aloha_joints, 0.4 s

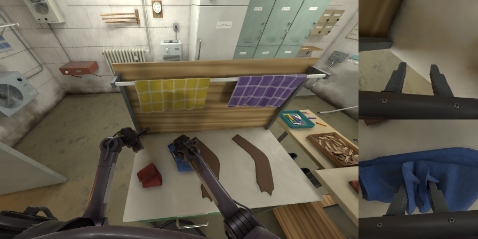R joints 18 -7 -37 75 -8 -83 97, 503 60 830, 19 5 -98, -77 -62 -18, 34. L joints 1 10 14 104 -52 -79 -11, 510 315 896, 39 10 -91, -70 -61 -37, 40. Torso joints 810. Base. Head 9 45. Camera 136 14 1524, 70 10 -71, 15 -99 0
[0.020, 0.167, 0.250, 1.822, -0.903, -1.386, -0.187, 0.36, 0.322, -0.125, -0.638, 1.301, -0.144, -1.449, 1.697, 0.31, 0.810, 0.000, 0.000, 0.000, 0.149, 0.779]

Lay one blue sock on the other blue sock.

[0.019, 0.167, 0.250, 1.822, -0.904, -1.386, -0.187, 0.36, 0.318, -0.123, -0.637, 1.312, -0.145, -1.455, 1.696, 0.31, 0.810, 0.000, 0.000, 0.000, 0.149, 0.779]
